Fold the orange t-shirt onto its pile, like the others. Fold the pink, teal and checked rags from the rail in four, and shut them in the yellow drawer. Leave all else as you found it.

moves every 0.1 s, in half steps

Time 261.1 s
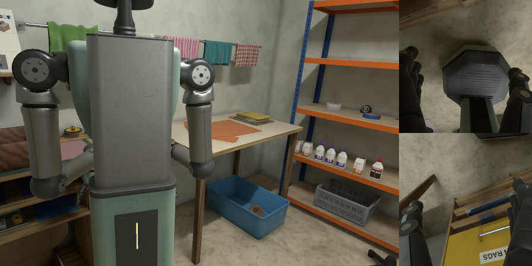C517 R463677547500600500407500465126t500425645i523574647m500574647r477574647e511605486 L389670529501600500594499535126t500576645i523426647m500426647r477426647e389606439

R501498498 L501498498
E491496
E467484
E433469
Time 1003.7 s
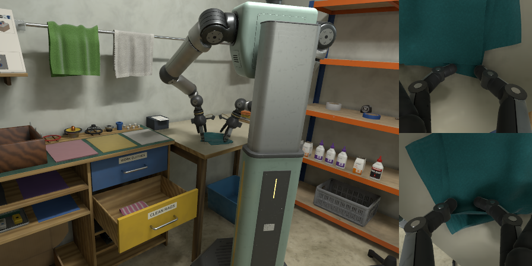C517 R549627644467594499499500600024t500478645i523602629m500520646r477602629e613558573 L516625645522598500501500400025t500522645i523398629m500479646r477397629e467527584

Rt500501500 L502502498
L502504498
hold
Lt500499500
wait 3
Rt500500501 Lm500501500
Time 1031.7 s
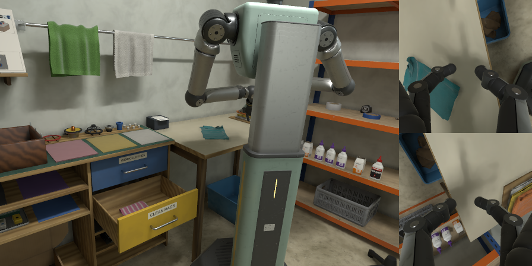C517 R631597682488588546449455573026t500477645i523603629m500521647r477602629e688530591 L588596647516584552535545418027t500523645i523397629m500478647r477397629e499552572

R523492488497498495500 L520494477496498497500
R512496492 L510496488
R503498496500500498500
R498498498
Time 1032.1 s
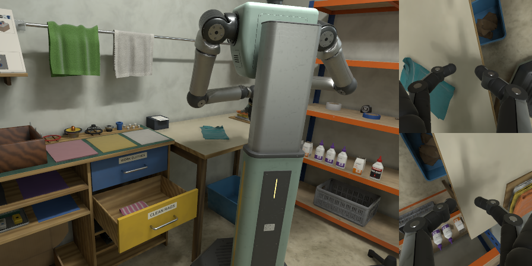C517 R634597681490589545448456573026t500477645i523603629m500521647r477602629e690528590 L590595645516584551536543417027t500523645i523397629m500478647r477397629e502552571

hold
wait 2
R496498497 L496500497
hold
R496498497 L496498497
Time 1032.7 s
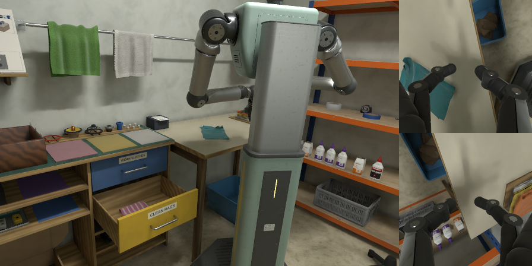C517 R634597681490589545448457573026t500477645i523603629m500521647r477602629e690528590 L590596645516584551536543417027t500523645i523397629m500478647r477397629e501552571

hold
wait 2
B500499502
B499494509
B499486519
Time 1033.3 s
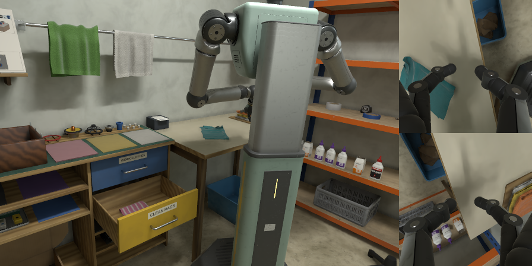C517 R633597681490589545447457573026t500477645i523603629m500521647r477602629e690528591 L589595645516584551536543417027t500523645i523397629m500478647r477397629e502553570

B499478529
B499472537
B498466546
B498460554
